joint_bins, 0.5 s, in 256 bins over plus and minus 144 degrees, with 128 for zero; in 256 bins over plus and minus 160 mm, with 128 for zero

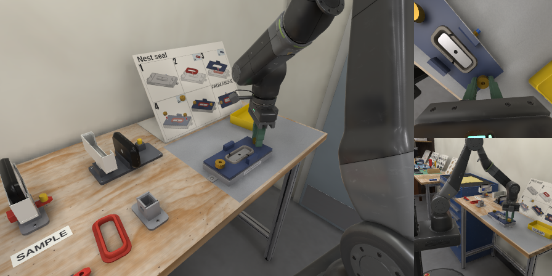R joints 8 35 94 0 51 -76, 503 -133 44, 0 0 -100, 93 -38 0, 25. Torso joints 449. Base. Camera 42 321 440, 73 -43 -53, -49 -87 2

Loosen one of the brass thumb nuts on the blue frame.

128 128 128 128 128 71 1 128 128 128 128
